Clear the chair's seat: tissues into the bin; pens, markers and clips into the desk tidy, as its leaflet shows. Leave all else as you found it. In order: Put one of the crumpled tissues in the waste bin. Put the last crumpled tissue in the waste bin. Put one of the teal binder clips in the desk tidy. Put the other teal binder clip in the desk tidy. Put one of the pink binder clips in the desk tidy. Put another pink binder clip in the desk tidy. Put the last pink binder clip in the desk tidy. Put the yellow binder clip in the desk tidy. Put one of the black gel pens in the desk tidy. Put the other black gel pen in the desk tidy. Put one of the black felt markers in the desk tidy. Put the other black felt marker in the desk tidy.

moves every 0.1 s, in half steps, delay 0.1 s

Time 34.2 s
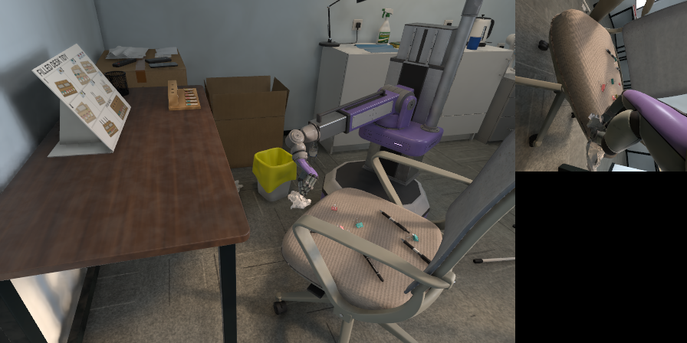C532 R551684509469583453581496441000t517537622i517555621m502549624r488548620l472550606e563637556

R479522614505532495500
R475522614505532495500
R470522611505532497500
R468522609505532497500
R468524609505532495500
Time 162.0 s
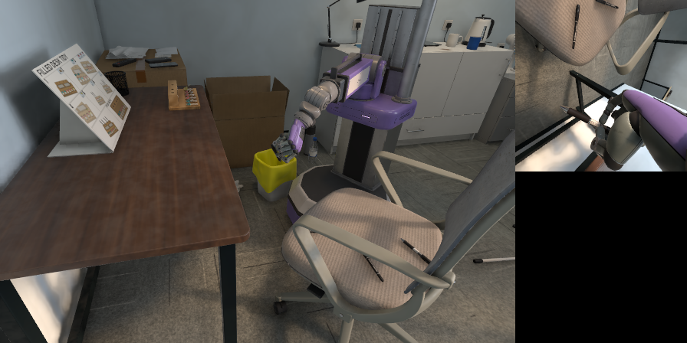C532 R513622478414551506520545413000t518537605i521556603m507532570r492528564l483531556e564581517

R420446535479516522500
R418446537478516523500
R419444539478514523500
R422442542478512523500
R423440543480512525500
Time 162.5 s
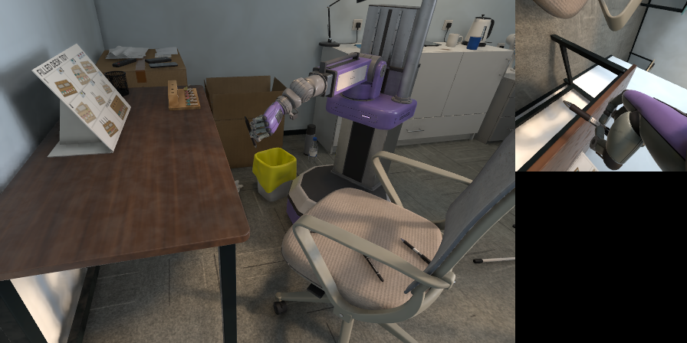C532 R491606488407535511500528404000t519537604i520556605m507532570r492528564l483531556e554578526

R426440546480510525500
R430438551478508526500
R433436554480506525500
R437434555481504526500
R439432559481502526500
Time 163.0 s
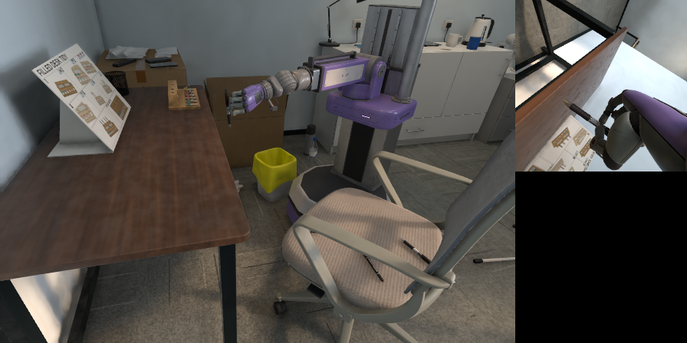C532 R472589501402517513488508401000t519537604i520557605m507532570r492528564l483531556e544576537

R453444552485500521500
R470460537490498515500
R480472528494498511500
R484476523495498509500t500507495i500493496
R484476523495498509500t500505497i500495497
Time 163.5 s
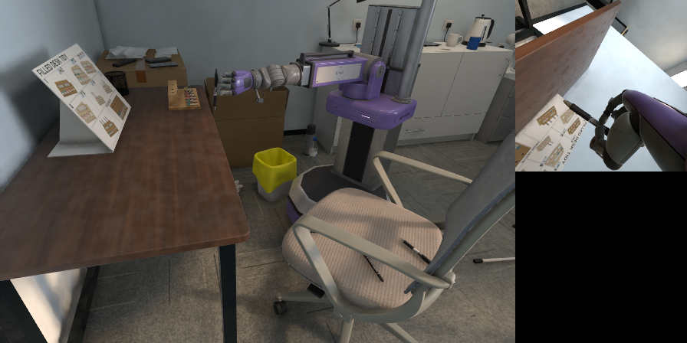C532 R462578511401504511489495401000t519537604i520557605m507532570r492528564l483531556e536574547

R484476523496498507500t500504497i500496497m500500501r499501499l500500502
R481474526495498509500m500500502r499501500l500500503
R475466534494496513500m500500503
R470462540494494513500t500504497l501500503
R462458544494492513500
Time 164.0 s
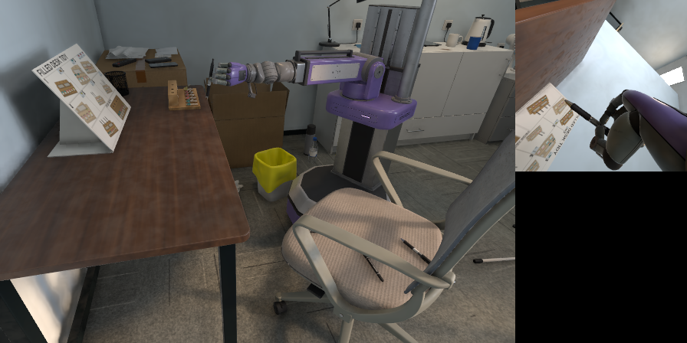C532 R457570518400495508493490401000t519537604i519557604m507532572r492529565l483531558e532573553

R442458548494488513500
R426462553497484513500r500500499
R414470554500480510500
R412480557503480505500
R414492564506480499500t499504497i501495497l501500501
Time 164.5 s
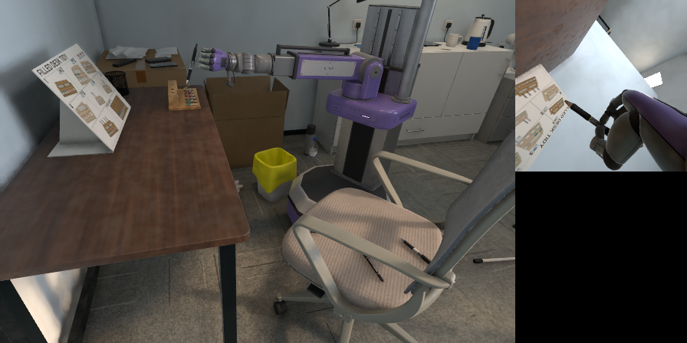C532 R438561530401485493509487401000t519537604i519557604m507532573r492529566l483531559e513570567

R420500572509480495500r500500498
R425510578510482490500
R433516585511484486500
R441522588512486482500m500500499
R449526590514486480500t500505497i501494496m500500498r500500497l500500499
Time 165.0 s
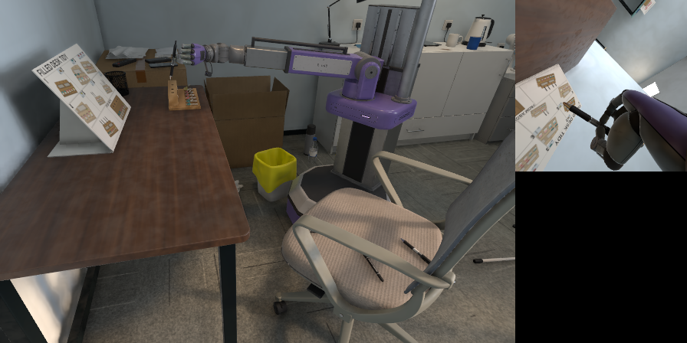C532 R418563551403495475525495403000t518537604i519557604m507532573r492529566l483531559e487566589

R455528593512488479500i501493496
R462532593513492477500t500507496i501492496m500500498
R471542585511494478500i502492495
R480550572508496481500t501508495l501500500
R490556541506498489500
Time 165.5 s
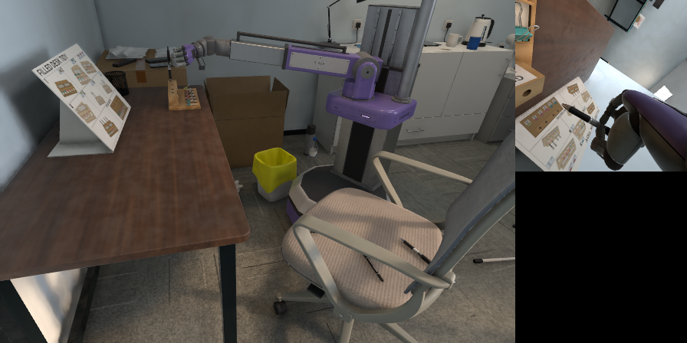C532 R408575574407517467533500406000t518537604i521556603m507532570r492529564l483531557e470564613

R497550513
R500528500t501507495i499494497
R501508498t500505496i498497498
Rt500504497i498497499m500500501l501500502
Ri500497499m500500502r499500500
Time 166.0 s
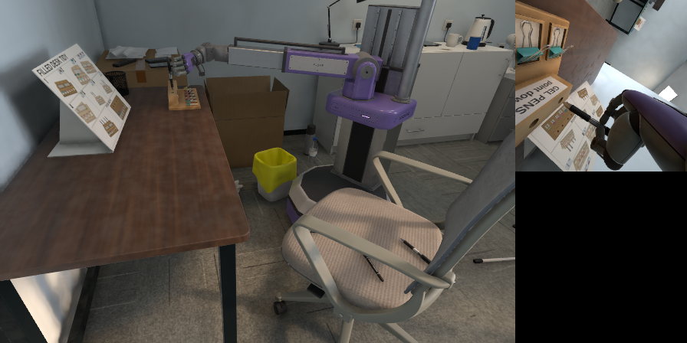C532 R407584578408520467534500406000t518537604i520556603m507532570r492529564l483531557e468571618

Rm500500503l501500503
Rr499500500
R503496500
R504496498
hold
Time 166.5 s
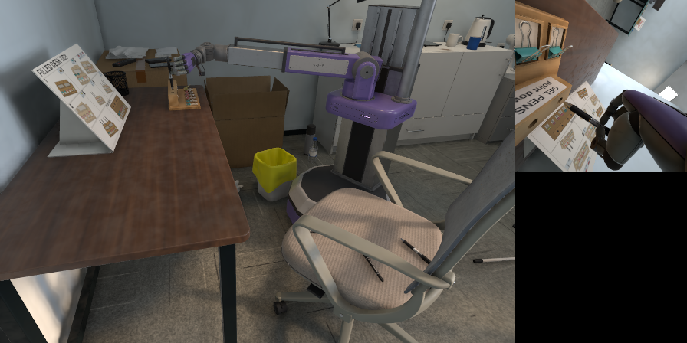C532 R407583578408520467534500406000t518537604i519556604m507532573r492529566l483531559e468571617

hold
R500500500501500498500
R500508500507500498500
R500516497511500499500
R500520497
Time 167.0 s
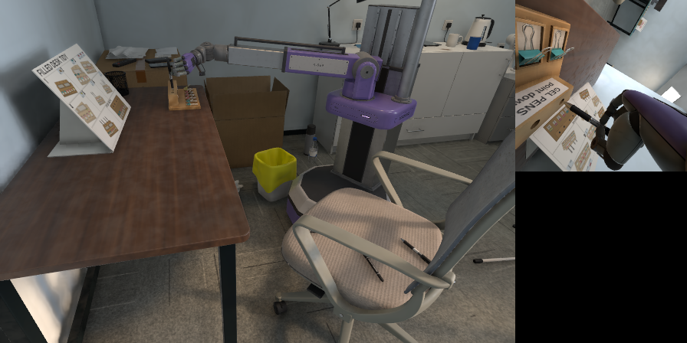C532 R407585577408522468534503406000t518537604i519556604m507532573r492529566l483531559e468570617

R501520498
R502512501
hold
R502498501501500498500
R501498498
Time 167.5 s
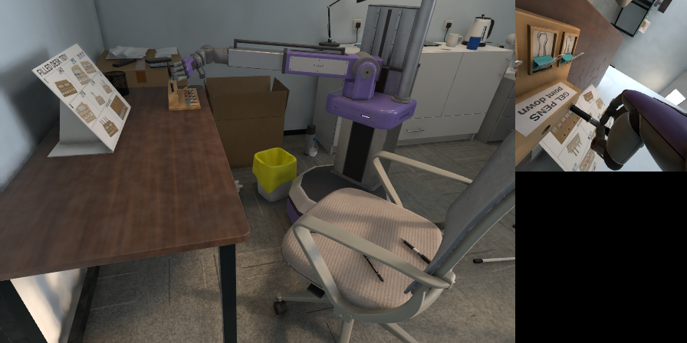C532 R407589577408523468534505406000t518537604i519556604m507532573r492529566l483531559e468573616

hold
R503498500499500502500
R503498500496500505500
R501500498495500506500
hold
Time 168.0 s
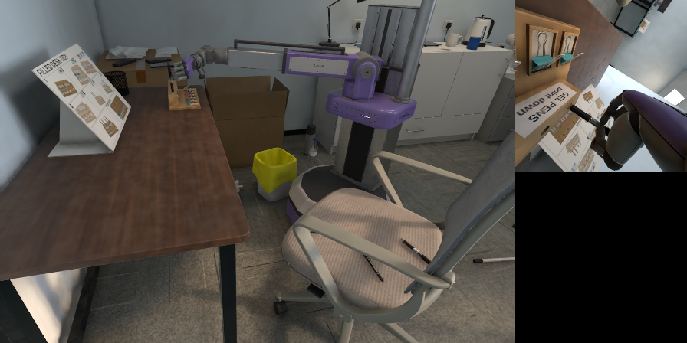C532 R407588577408521468534504406000t518537604i519556604m507532573r492529566l483531559e468573616

R502498501
hold
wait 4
R503500500
R503502500
R501502498
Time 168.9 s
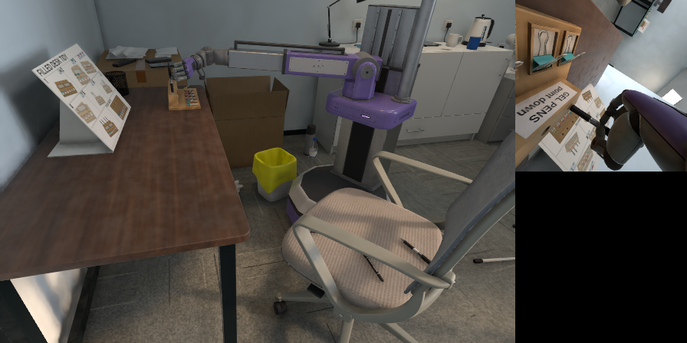C532 R407589577407520468534504406000t518537604i519556604m507532573r492529566l483531559e468574617

R500502500
hold
R502502501
R503504500
R501506498
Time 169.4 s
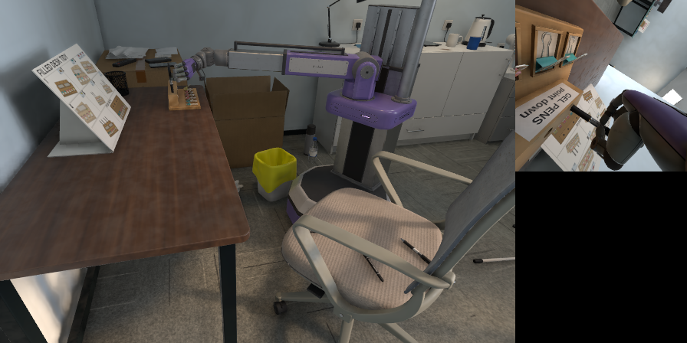C532 R407590577407520468534504406000t518537604i519556604m507532573r492529566l483531559e468575617

R501508498502500501500
R502508501
R502508501
R501510498
R501510498
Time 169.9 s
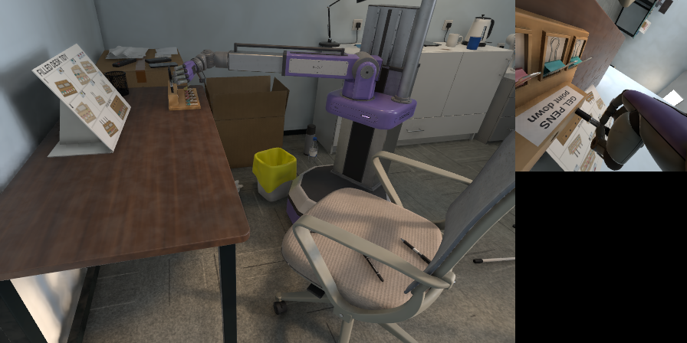C532 R407592577407519468534505406000t518537604i519556604m507532573r492529566l483531559e468577616

R502508501
R502508501
R503510500
R501510498
R500506500
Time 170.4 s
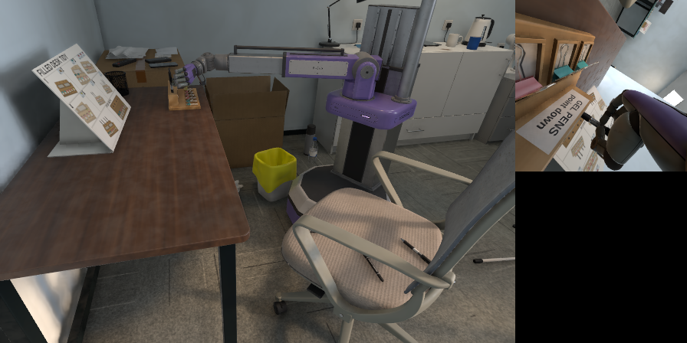C532 R407596577407520468534505406000t518537604i519556604m507532573r492529566l483531559e468580616

R500502500
R502500501
hold
hold
hold
Rt500503498i501497499r500500499l500500501
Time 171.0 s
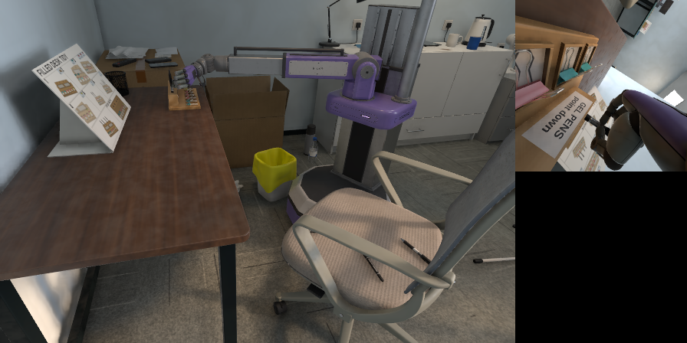C532 R407597577407520468534505406000t518537604i519556604m507532573r492529566l483531559e468581616

Rt500501499i500499500r500500499
Rt500499500i500501500r500500499l501500500
Rr499500500l501500500
Rt500499500i500501500r499500500
Rt500498500r500500499
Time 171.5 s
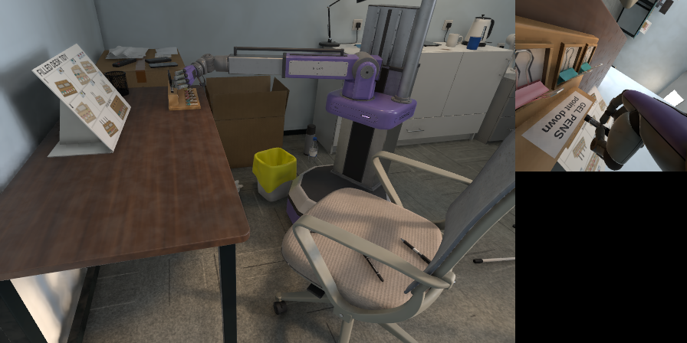C532 R407597577407520468534505406000t518536604i519558604m507532573r492529566l483531558e468581616

Rt500496500i499503500m500500501r500500501l500500501
Rt500494500i499507501m500501506r500500503l500500502
Rt500493500i499509501m500501504r500501505l500501509
Rm499503509r500501506l500501508
Rt499498500m499503508r500502505l500501503
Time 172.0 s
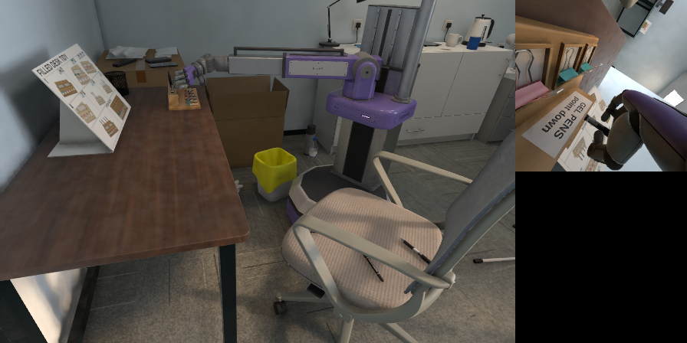C532 R407597577407520468534505406006t518529604i518566605m507533578r492529571l482531564e468581616

Rm500502507r499501503l500501502
Rm500501503r499501503l500501502
Rm500501502
Rr500500502l500501502
Rl500500502
Rr500500501
R507496501t501502500i500498500l500500502
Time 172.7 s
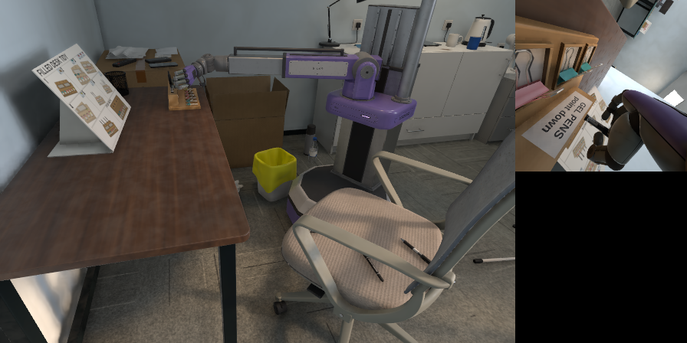C532 R407597577407520468534505406010t517528604i518568606m506536587r491531578l482532569e468581616

R528488507t501502499i500497499
R551482511501500498500t500505498i500495498m500499497r500500497l501500499
R570488485501494496500t500499500i500499500m500500501r500500499l501500501
R576502448502488494500t500502500i500497499m500500499r500500499l501500500
R572516419504486493500t500499501i500501501m500501502r500500501l500500502
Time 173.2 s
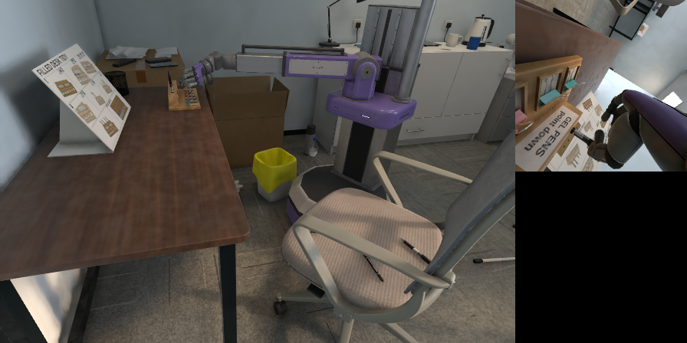C532 R419595575409522465536505407005t518530603i518564605m506536586r491531577l482532569e477579616

R564526403503484490500
R561530400503482490500m500500501
R564530403503480490500
R569530406505480488500
R572530406505480488500
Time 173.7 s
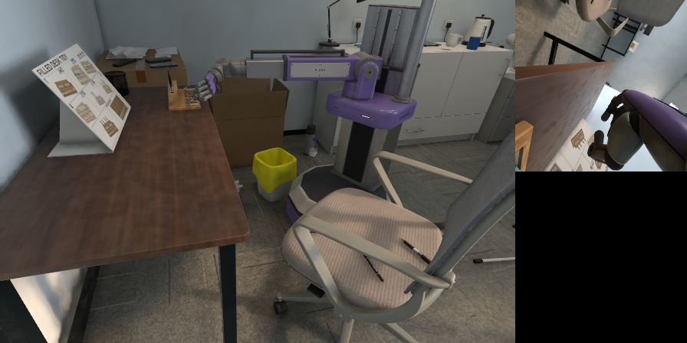C532 R437603549417531453551504414006t518530604i518565605m506536587r491531579l482532570e487581599

R574530410506480489500
R577530416506482489500
R583530418506482489500
R586530420506480489500
R588528425506480489500
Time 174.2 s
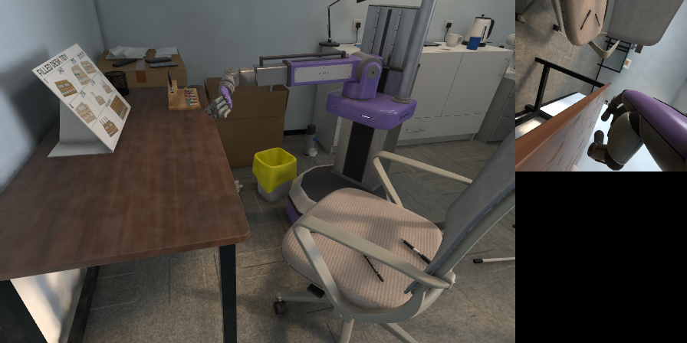C532 R456611527428540443563503422006t518530604i518565605m506536587r491531579l482532570e498585580

R590528429506480489500
R593528431509480489500
R594528432509480489500
R596530434509478489500
R596532437509478489500
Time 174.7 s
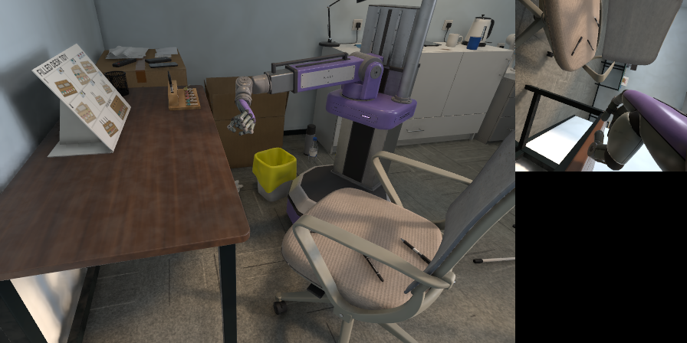C532 R484620505445552434577502437006t518530604i518565605m506536587r491531579l482532570e511588564

R596532436512478489500
R594532435512478489500
R593534437512478489500
R595536438513476490500
R596536439513476490500
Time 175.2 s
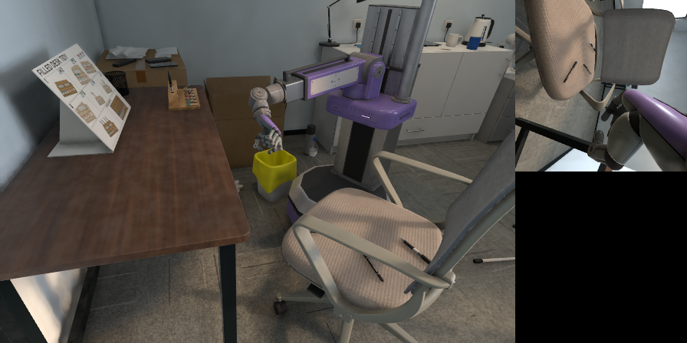C532 R511630487464563432588500453006t518530604i518565605m506536587r491531579l482532570e523592547

R598536443513476490500
R600536447515476491500
R603536453516476493500
R603536460516476493500
R606536463516476493500
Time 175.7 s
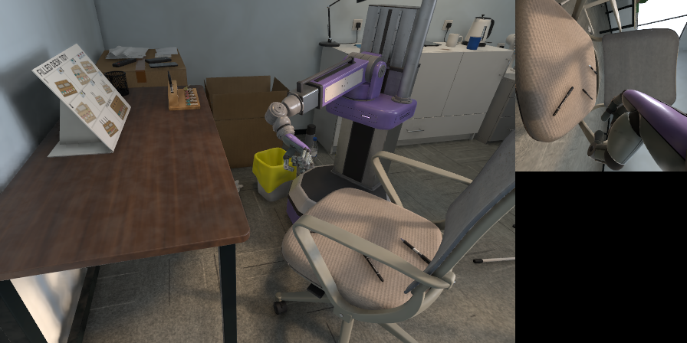C532 R539641473483575436596499474006t518530604i518565605m506536587r491531579l482532570e536597528

R606536465518476494500
R608536467518476494500
R609536465517474496500
R607536461518472497500
R605536454520474498500
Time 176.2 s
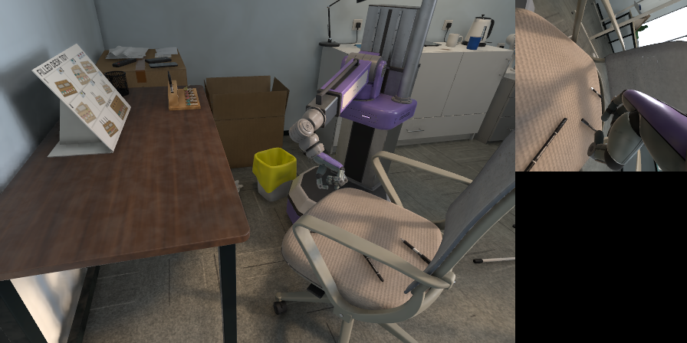C532 R569652463500585448600497496006t518530604i518565605m506536587r491531579l482532570e553602510

R603536450518474500500
R604536448519474502500
R606534450519474502500
R608534454517474504500
R607534461516476506500
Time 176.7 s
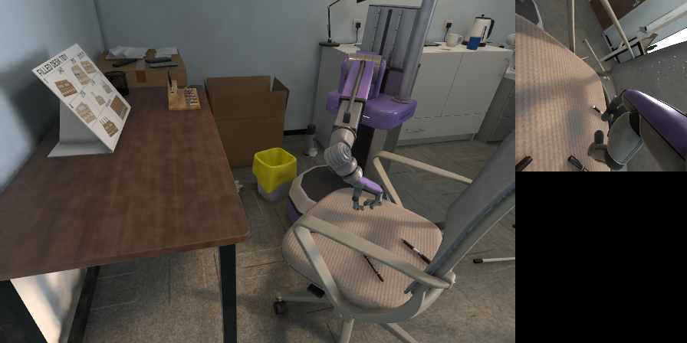C532 R596662451508593464598498518006t518530604i518565605m506536587r491531579l482532570e573609484

R612534465516476506500
R612532468516476506500
R608534475515478507500
R598540482512480507500
R560546490507488504500
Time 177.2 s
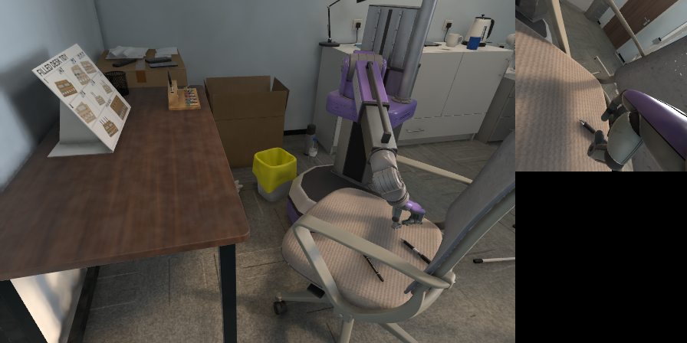C532 R628674442507598482591500541006t518530604i518565605m506536587r491531579l482532570e600616462

R523548498
R504530501
R500508500498500499500
hold
hold
hold
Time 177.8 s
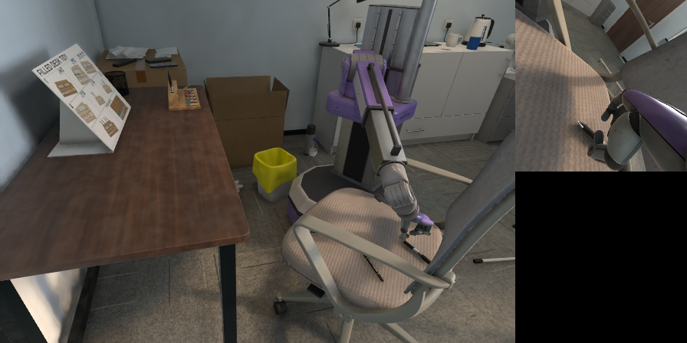C532 R634682441507599485590500544006t518530604i518565605m506536587r491531579l482532570e608624457

hold
R497498503
hold
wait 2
R502510501
R502524501
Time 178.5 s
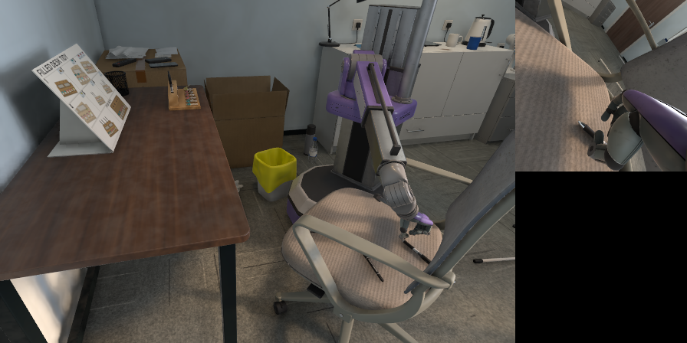C532 R633682441507599485590500544006t518530604i518565605m506536587r491531579l482532570e608624457

R502532501
R502532501500498500500
R502528501
R502524501
R499512502
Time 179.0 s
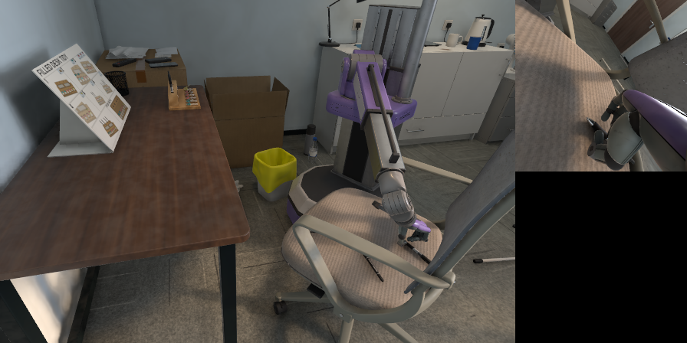C532 R634690441507599485589500545006t518530604i518565605m506536587r491531579l482532570e609631457

R499502502
hold
hold
hold
Ri499501500
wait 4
Rt500503500i500497500
Rt500505500i501496500
Ri501496500
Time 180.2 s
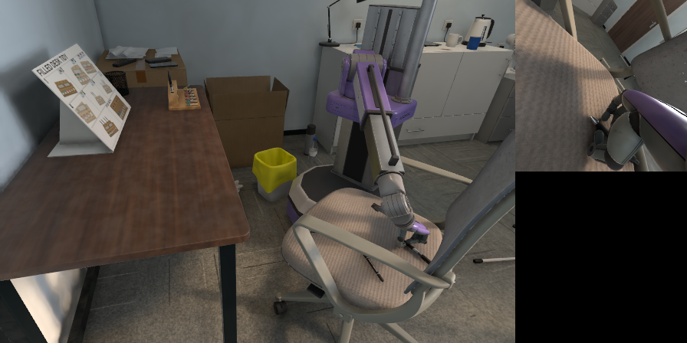C532 R634692441507599485589500545005t518531604i518565604m506536587r491531579l482532570e609633457

Rt500503500i501496500
Ri500496499
Rt500502500i500495499
Rt500503500i500498500
R500500500t500500498i500499499m500500499r500500499l501500500
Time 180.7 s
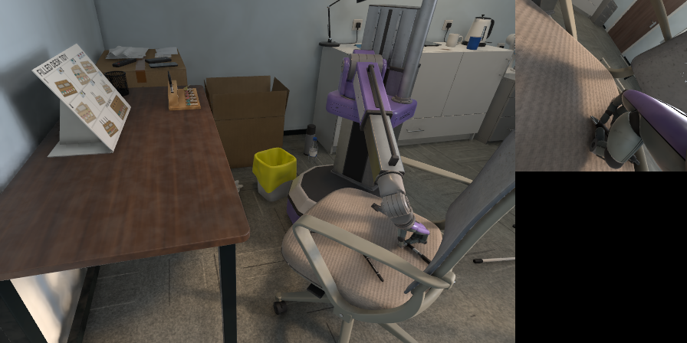C532 R634692441507599485589500545000t518535604i519558604m506536587r491531579l482532570e609633457

Rt501502497i501497498m500499496r500499496l501500497
Rt501503497m500498496l502499496
R499500502t500505498i501496498m500498496r500499496l502499496
Ri501495498m500498496r500499496l502499496
Rm500498496r500499496l501499496
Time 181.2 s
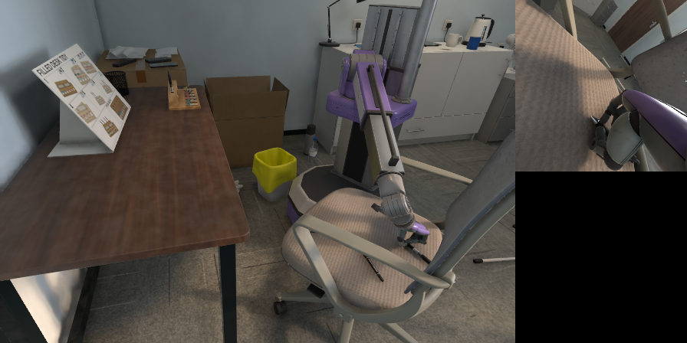C532 R634692441507599485589500545000t518537603i519558603m507534583r491530575l483531566e609633457

R502502501m500499496r500499496l501499496
Rm500499496r500499496l501500497
Rm500499496r500499496l501500497
Rm500499496r500499496l500500498
Rm500499496r500499496l500500498
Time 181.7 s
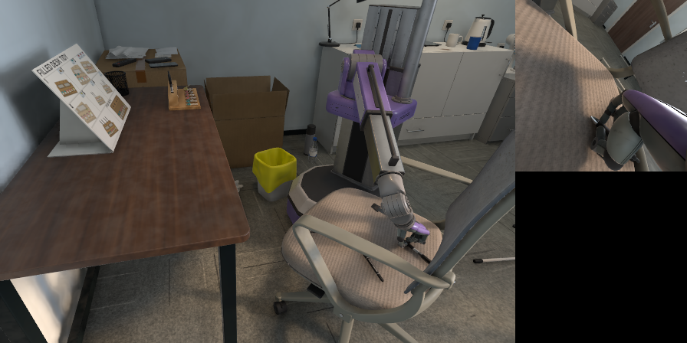C532 R634692441507599485589500545000t518537603i520557603m507532576r492529570l484530560e609633457

Rm500500497r500500496l500501499
R495500509
R488498524m500501498r500500497l500501499
R482496537
R479496545
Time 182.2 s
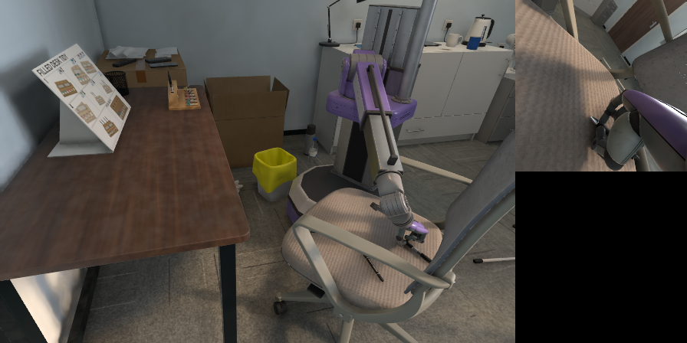C532 R633692443507599485589500545000t517537603i520558604m507532572r492528566l483531557e608633459

R476498548t501503498m500500499r500501498
R478498546
R479500545
R480502540500500500500
R483500530
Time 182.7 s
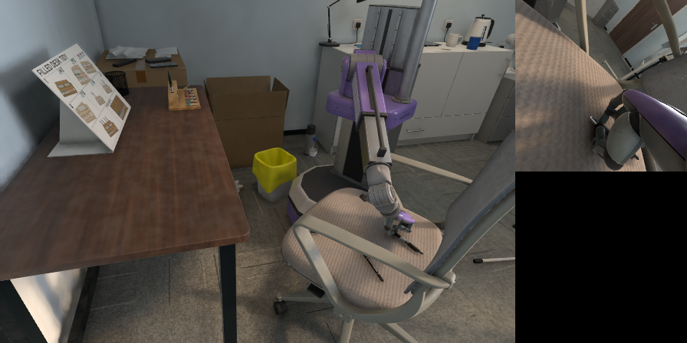C532 R627692455508599485589500545000t518537604i520558604m507532570r492529565l483531556e603632471

hold
hold
hold
Rt500501499i500497498
Rt499500500i500501500r500499500
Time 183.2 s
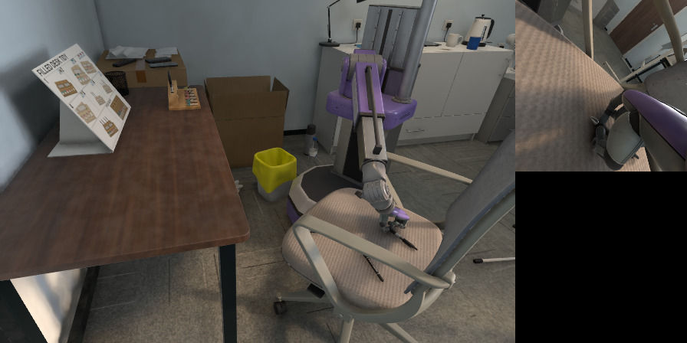C532 R625692459508599485590500545000t518537604i520558604m507532570r492529565l483531556e601632474

Rt500499500r500499500
Rr500500499
Rt500498500i500501500r500501499
hold
Rt500494500i499505501m500500501r500500501l500500501
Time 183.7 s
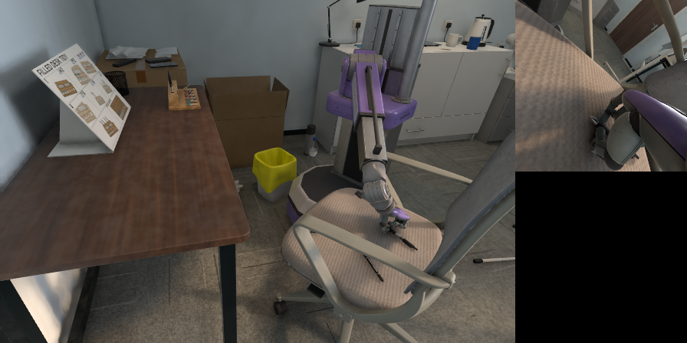C532 R625692459507599485589500545000t517535604i520559604m507532570r492529565l483531556e601632474

Rt500493502i498508502m500501508r500500503l500500502
Rt500496501i498508502m500501511r500499506l499500506
Rt500499500i498507502m500502511r499502509l499501510
Rm500502507r499502508l500501507
Rm500503505r499502506l500501506
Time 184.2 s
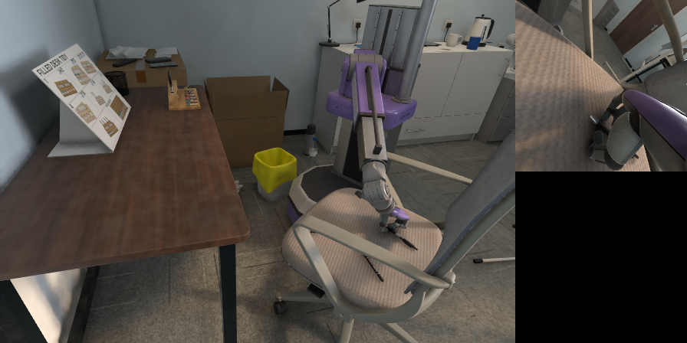C532 R625692459508599485589500545006t517529604i518566605m507534582r492529573l482531564e601632474

Rm500501503l500500505
Ri499502501m499501503r500501502l500501504
hold
R502494501i499501501
R502484501l500500501
R501478498502500501500i500499500
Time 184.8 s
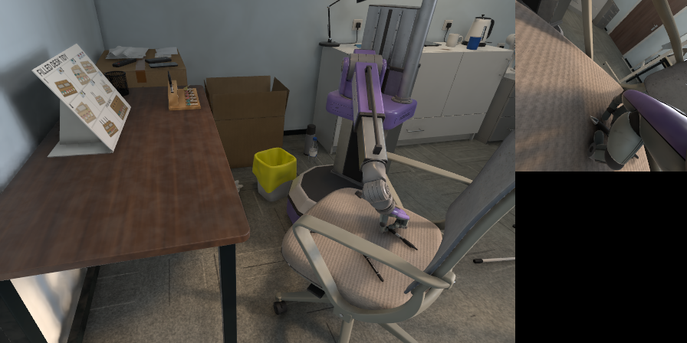C532 R625691459508599485589500545007t517530604i517568605m506536587r491531579l482533570e601632474

R502478494506500502500i500498500
R506480489510500503500i500498499
R507482488513500503500
R506482487515500504500
R506482487513500506500i500499500
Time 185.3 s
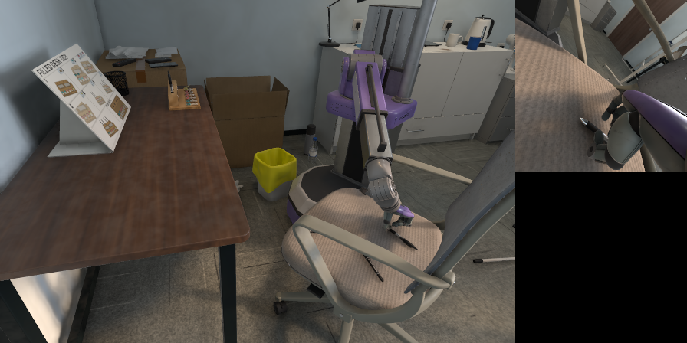C532 R626686457505599492589499545007t517530604i518566605m506536587r491531579l482532570e603627469

R507482488513500506500
R507482488513500506500
R507482485512500507500
R506480487512500507500
R507480488512500507500
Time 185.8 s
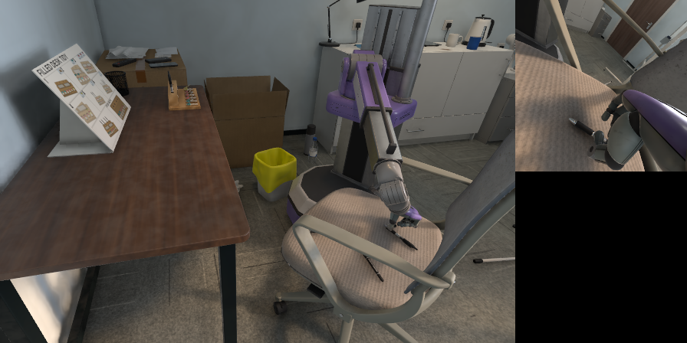C532 R628682454499600504589499545006t517530604i518566605m506536587r491531579l482532570e607624460

R507480488512500507500
R506480487512500507500
R506482487511500506500
R506496489509500505500
R502514494506500505500
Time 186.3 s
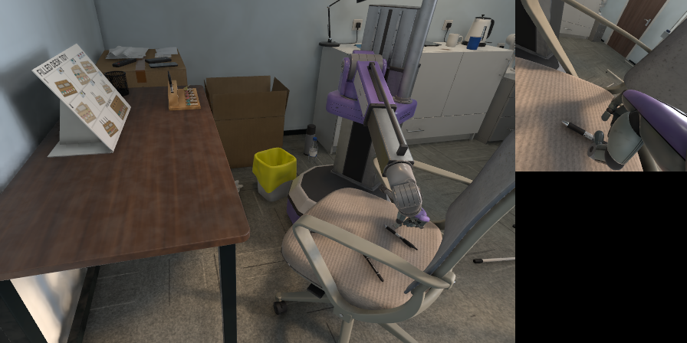C532 R630677450493599515590500545006t517530604i518566605m506536587r491531579l482532570e611621451

R501524498503500503500
R501524498
R500518500
hold
hold
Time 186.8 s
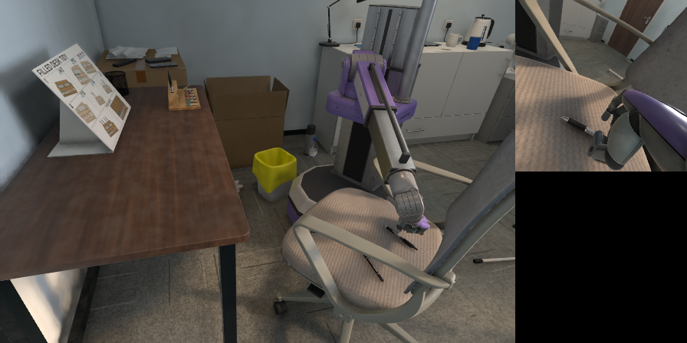C532 R630682449491598519590500544006t517530604i518566605m506536587r491531579l482532570e612626448

hold
R503510503500496500500
R505524504500492500500
R505530504500492500500
R503530503500492500500
